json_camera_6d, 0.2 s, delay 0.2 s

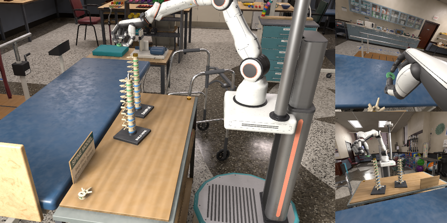R -280 -384 1739, -40 89 20, -85 -45 29, 11, tips 25 42 155, 25 86 157, 9 64 89, -15 60 80, -31 59 72. Base. Camera 903, 0 -88 -48
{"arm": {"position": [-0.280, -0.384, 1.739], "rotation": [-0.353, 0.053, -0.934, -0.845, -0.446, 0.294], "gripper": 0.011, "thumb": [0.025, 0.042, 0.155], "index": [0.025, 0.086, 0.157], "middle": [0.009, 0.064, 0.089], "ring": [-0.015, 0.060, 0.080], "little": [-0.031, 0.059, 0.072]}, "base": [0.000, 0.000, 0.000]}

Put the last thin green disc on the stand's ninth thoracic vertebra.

{"arm": {"position": [-0.252, -0.336, 1.631], "rotation": [-0.279, 0.085, -0.957, -0.920, -0.309, 0.241], "gripper": 0.000, "thumb": [0.026, 0.050, 0.152], "index": [0.026, 0.079, 0.154], "middle": [0.009, 0.064, 0.089], "ring": [-0.015, 0.060, 0.079], "little": [-0.030, 0.059, 0.072]}, "base": [0.000, 0.000, 0.000]}
